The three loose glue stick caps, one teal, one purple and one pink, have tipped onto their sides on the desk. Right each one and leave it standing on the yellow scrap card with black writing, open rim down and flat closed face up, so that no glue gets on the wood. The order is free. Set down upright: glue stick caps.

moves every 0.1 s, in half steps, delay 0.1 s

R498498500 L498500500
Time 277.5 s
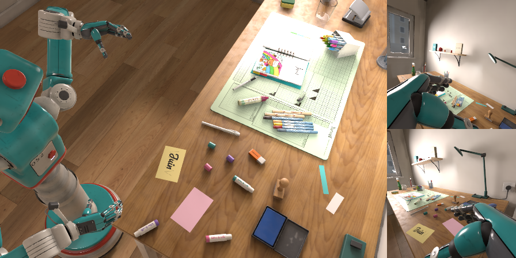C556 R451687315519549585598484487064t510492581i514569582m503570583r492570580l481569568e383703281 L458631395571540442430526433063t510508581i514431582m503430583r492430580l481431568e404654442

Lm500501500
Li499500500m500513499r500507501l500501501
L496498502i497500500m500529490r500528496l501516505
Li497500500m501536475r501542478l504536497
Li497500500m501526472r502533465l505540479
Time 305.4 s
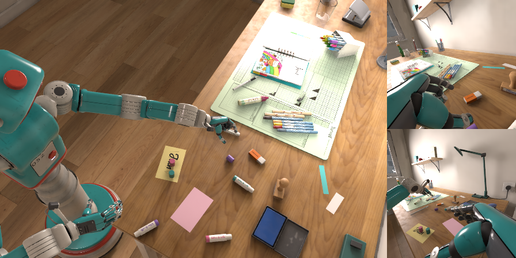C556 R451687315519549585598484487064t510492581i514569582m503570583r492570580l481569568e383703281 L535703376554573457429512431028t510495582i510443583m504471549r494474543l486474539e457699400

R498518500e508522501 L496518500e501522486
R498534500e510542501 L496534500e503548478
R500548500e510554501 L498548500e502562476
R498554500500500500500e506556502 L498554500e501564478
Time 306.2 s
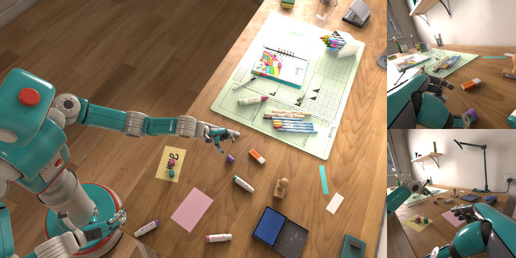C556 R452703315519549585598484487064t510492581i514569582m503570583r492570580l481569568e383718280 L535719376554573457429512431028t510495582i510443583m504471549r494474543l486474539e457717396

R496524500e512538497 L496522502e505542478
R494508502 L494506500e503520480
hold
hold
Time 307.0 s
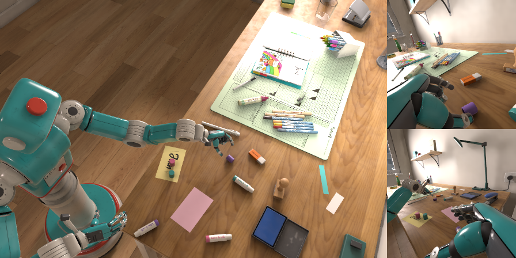C556 R451707315519549585598484487064t510492581i514569582m503570583r492570580l481569568e384725280 L535723376554573457429512431028t510495582i510443583m504471549r494474543l486474539e457726392

L517552491t500496500
L510542493t500496500i500505500
L504528496t500496500i500505500
L500514498t500496500i500505500
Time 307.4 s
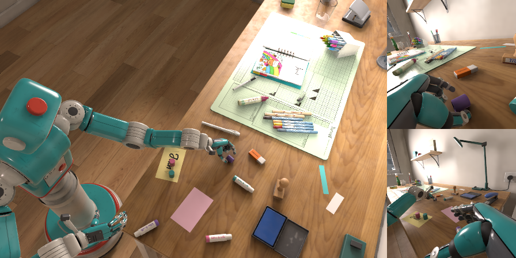C556 R451707315519549585598484487064t510492581i514569582m503570583r492570580l481569568e384725280 L539733374554573457428513432020t510490582i510449583m504471549r494474543l486474539e457727391

L498506500t500496500i500505500
Lt500496500i500505500
Lt500495500i500505500
Lt499495500i500506500
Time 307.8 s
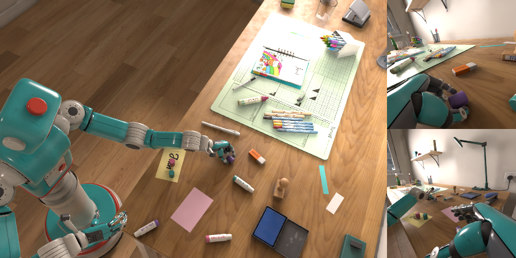C556 R451707315519549585598484487064t510492581i514569582m503570583r492570580l481569568e384725280 L540735374554573457428513432011t510485582i510456583m504471549r494474543l486474539e457727390

L496490502t499495500i500506500
L494482502t500497499i500504499
L490468505t501495498i501505498m500500499r500499499l500500499
L488460507m500500498
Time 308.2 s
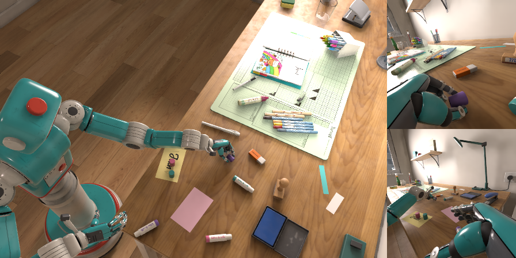C556 R451707315519549585598484487064t510492581i514569582m503570583r492570580l481569568e384725280 L539733374554573457428513432010t510484582i510458583m504471549r494474543l486474539e457726390

L490470505t501492499i501506499r500500498l500500498
Lm500500498
hold
hold
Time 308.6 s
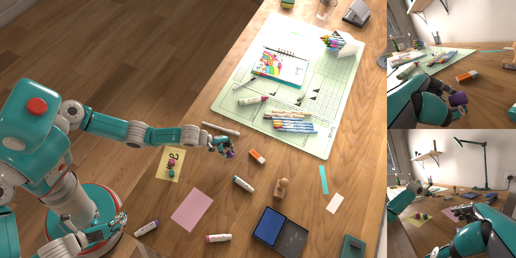C556 R451707315519549585598484487064t510492581i514569582m503570583r492570580l481569568e384725280 L539728375554573457428513432009t510483583i510458584m504471546r494474541l486474537e458725390

L496498502
hold
hold
L496498502i501508498r500499500
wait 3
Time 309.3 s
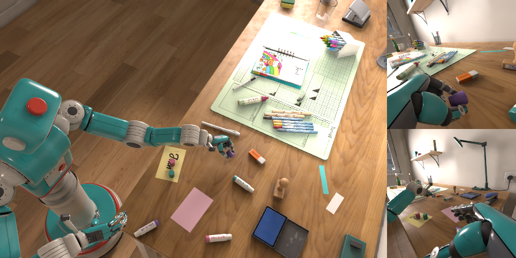C556 R451707315519549585598484487064t510492581i514569582m503570583r492570580l481569568e384725280 L539728375554573457428513432009t510483583i510458584m504471546r494473541l486474537e458725391

L482484505500506500500
L467474510500512500500
L441476518500522500500
L419488523500528500500
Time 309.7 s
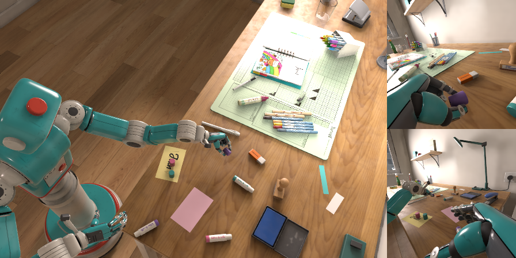C556 R451707315519549585598484487064t510492581i514569582m503570583r492570580l481569568e384725280 L534725376551572454424513436009t510483583i510458584m504471546r494473541l486474537e457727392

L409502526500532500500
L413516524500532500500
L437530518500526502500
L463542510500518502500
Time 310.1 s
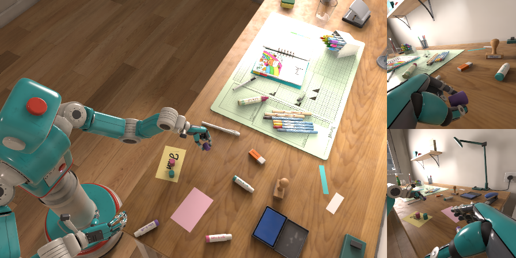C556 R451707315519549585598484488064t510492581i514569582m503570583r492570580l481569568e385725280 L516727381539573443411513455009t510483583i510458584m504471546r494473541l486474537e448741404

L484540505500510500500
L494532502500504500500
R498498500 L496520500
L498510500
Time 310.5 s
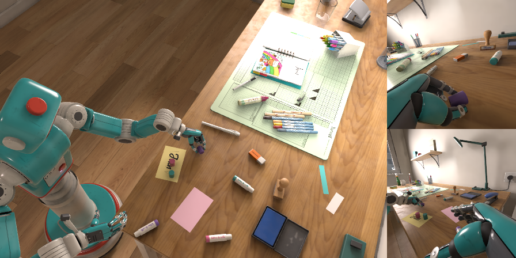C556 R451707315519549585598484487064t510492581i514569582m503570583r492570580l481569568e385725280 L514734381536573442409513459009t510483583i510458584m504471546r494473541l486474537e444744406

L498504500
hold
hold
hold
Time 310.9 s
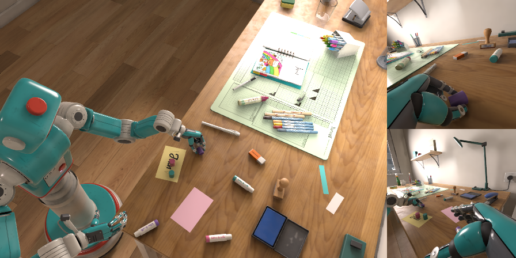C556 R451707315519549585598484487064t510492581i514569582m503570583r492570580l481569568e385725280 L514735381536573442410512459009t510483583i510458584m504471546r494473541l486474537e444745406

hold
hold
L500498500
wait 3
Lt501497499i501504499
L498498500502500502500t501500500i500501500
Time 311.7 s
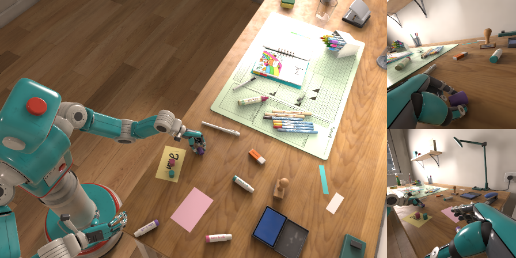C556 R451707315519549585598484487064t510492581i514569582m503570583r492570580l481569568e385725280 L514735381536573442410512459009t510483583i510458584m504471546r494473541l486474537e444745406

L498498498506500504500t500502500i500498500
L498498498512500507500t500504500i500495500
L500496496523500515500t500509499i500488499m500500501r500500501l500500501
L500494496535498520500t500507499i500490499
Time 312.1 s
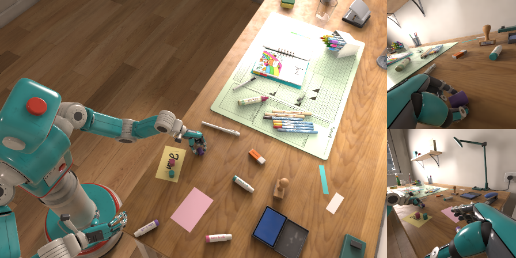C556 R451707315519549585598484487064t510492581i514569582m503570583r492570580l481569568e385725280 L514735381533578447409511460014t510487583i510455584m504471546r494473541l486474537e445743406

L502494494542496523500t500503499i500495499m500500502r500501502l500500502
L502496494544496525500m500500502
L502496494544496525500
L500496494544498525500
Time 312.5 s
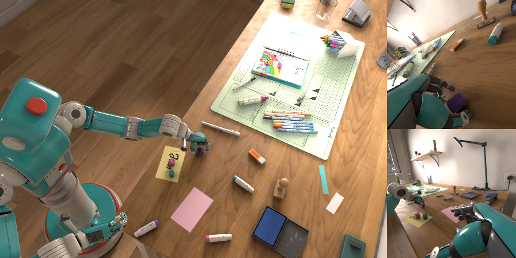C556 R451707315519549585598484487064t510492581i514569582m503570583r492570580l481569568e385725280 L515735380519594473408507461022t511491582i510447583m504471548r494474543l486474539e452736403

L500496494542498525500
L502496494542496525500
L502498494544496525500
L502498494540496523500
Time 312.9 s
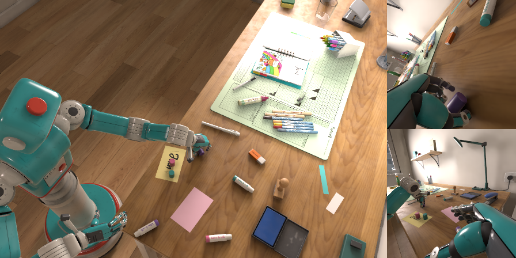C556 R451707315519549585598484487064t510492581i514569582m503570583r492570580l481569568e385725280 L515734380501600504408502460022t511491582i510447583m504471549r494474543l486474539e457726397

L500498496525498514500
hold
hold
hold
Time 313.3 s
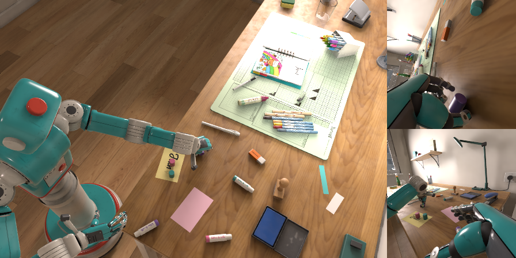C556 R451707315519549585598484487064t510492581i514569582m503570583r492570580l481569568e385725280 L515734379492598519409500459022t511491582i510447583m504471549r494474543l486474539e459720391

hold
L496500502500500500500
L494500502
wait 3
L496498500500502500500t500495500i500505500
hold
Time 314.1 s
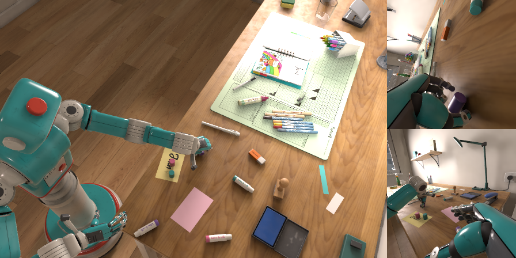C556 R451707315519549585598484487064t510492581i514569582m503570583r492570580l481569568e385725280 L515734379492598519409500459022t511491582i510448583m504471549r494474543l486474539e459721391

Lt500495500i500505500
Lt500496500i500504500
Lt499497500i499504500
Lt499497500i499504500
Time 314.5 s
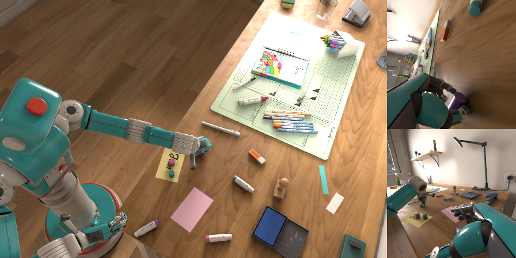C556 R451707315519549585598484487064t510492581i514569582m503570583r492570580l481569568e385725280 L515734379492598519408500460013t511485582i510454583m504471549r494474543l486474539e459721391

L496492502t499497500i500504500
L496484500t500497500i501505500
L496470500t500501500i500502500
L496460500t501496499i501504498m500500499l500500499
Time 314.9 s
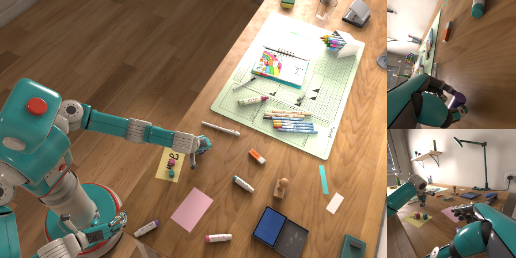C556 R451707315519549585598484487064t510492581i514569582m503570583r492570580l481569568e385725280 L515732379492598519408500460010t510484582i510457583m504471549r494474543l486474539e459720391

L496470500m500500498r500500499
L496486500t501493499i501504499l500500498
Lt500494499i500504500m500500498r500500498
hold
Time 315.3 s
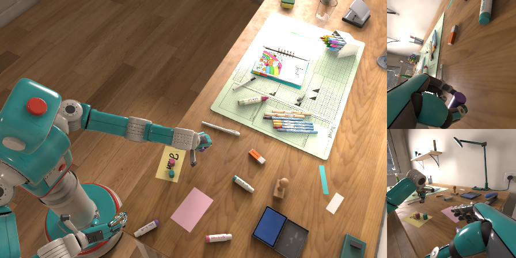C556 R451707315519549585598484487064t510492581i514569582m503570583r492570580l481569568e385725280 L515727379492598519408500460009t510483582i511457582m504471547r494474542l486474538e460717390

Lt500496500i500506499
L494492502492500497500
L488480503482502493500
L474474504467502488500
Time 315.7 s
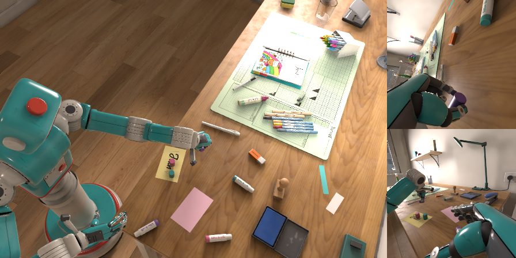C556 R451707315519549585598484487064t510492581i514569582m503570583r492570580l481569568e385725280 L515726379493599516408500460009t510483582i510458583m504471546r494474541l486474537e460717391

L458478505457502481500
L448486505448500477500e483556539
L444492506446500477500e476558538
L444496504444502478500
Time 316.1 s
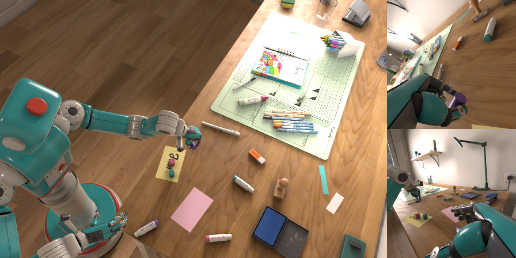C556 R451707315519549585598484487064t510492581i514569582m503570583r492570580l481569568e385725280 L507722379507598484408500461009t510483583i510458583m504471546r494474541l486474537e458725397

L446500504444502478500
L448508503447502479500
L448516503449502479500
L458524503453502481500
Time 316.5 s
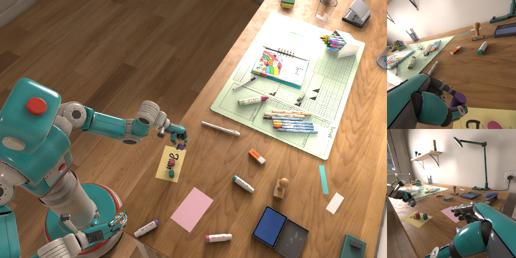C556 R451707315519549585598484488064t510492581i514569582m503570583r492570580l481569568e385725280 L495724378523579444407500463009t510483583i510458583m504471546r494474541l486474537e447742402

L472532502459502483500
L486536501469500488500
L494532502484500493500
L498524502494500498500
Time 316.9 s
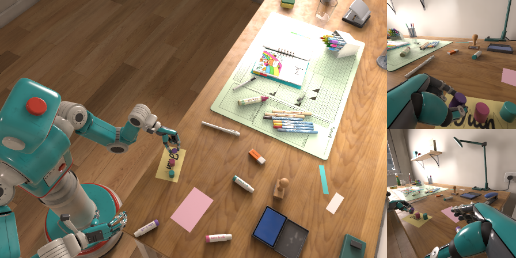C556 R451707315519549585598484487064t510492581i514569582m503570583r492570580l481569568e385725280 L492729378529563428407500463009t510483583i510458583m504471546r494474541l486474537e437751400

L498518502498500500500t501494498i501504499r499499499
L496512504
L495508508
L495506510
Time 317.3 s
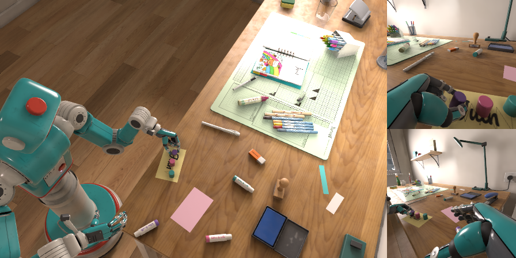C556 R451707315519549585598484487064t510492581i514569582m503570583r492570580l481569568e385725280 L491733379529562427407500463008t511482582i510457583m504471546r493473540l485474537e432754400

L495506510t499496499
L497504508
hold
hold
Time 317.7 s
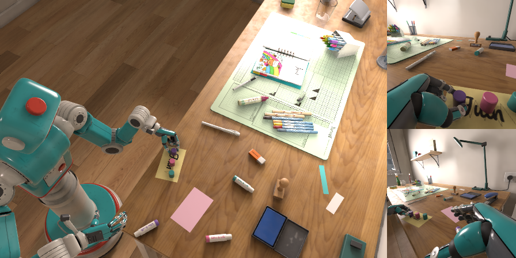C556 R451707315519549585598484487064t510492581i514569582m503570583r492570580l481569568e385725280 L491734380529562427407500463009t511482582i511457583m504471546r493473540l485474537e431755401

hold
Lt499498499i500503499
L498498502500498500500t500501500i500501500
Lt500502500i500498500
L498494502t500504500i500495500
L498474502502500500500t499510500i500488499m500500501r500500501l500500501
